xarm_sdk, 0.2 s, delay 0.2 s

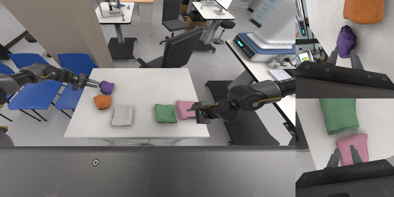R 358 -251 883, 31 31 -90, 94 0 33, 34. L 597 376 870, 22 -70 -68, -7 68 -73, 36. Base. Camera 119 0 1435, 53 0 -85, 0 -100 0
right.set_servo_cartesian([357.5, -251.2, 882.9, 159.9, -16.8, 96.0])
right.set_gripper_position(261)
left.set_servo_cartesian([596.6, 376.0, 870.0, -132.8, 5.5, -168.0])
left.set_gripper_position(275)
base.move(0.0, 0.0, 0.0)

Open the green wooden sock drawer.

right.set_servo_cartesian([357.7, -251.4, 883.0, 159.9, -16.8, 96.0])
left.set_servo_cartesian([598.6, 372.1, 879.9, -137.9, 5.6, -169.6])
left.set_gripper_position(414)
